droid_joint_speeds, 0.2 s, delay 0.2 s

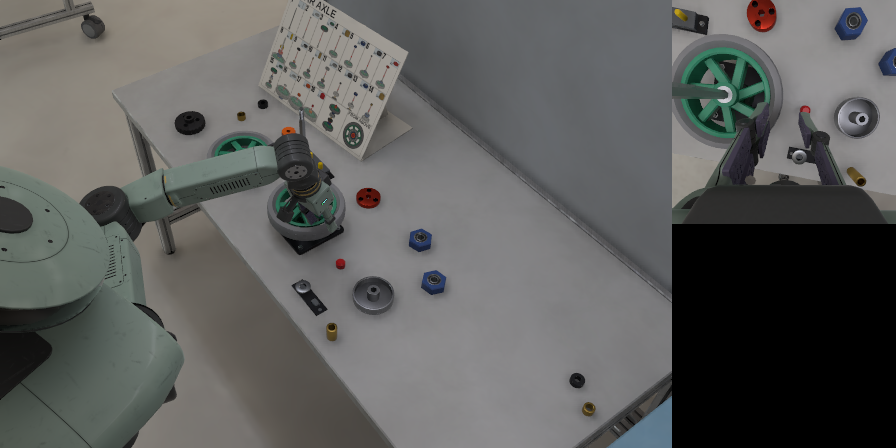R joints -60 87 79 105 101 87 144, 788 64 127, 30 -3 -95, -12 -99 0, 38. Torso joints 606. Base. Camera -62 -613 1334, 53 40 -75, 60 -80 0

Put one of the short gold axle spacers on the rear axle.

[0.33, -0.02, 0.07, 0.11, 0.09, -0.21, 0.01, 0.68, 0.000, 0.000, 0.000, 0.00]
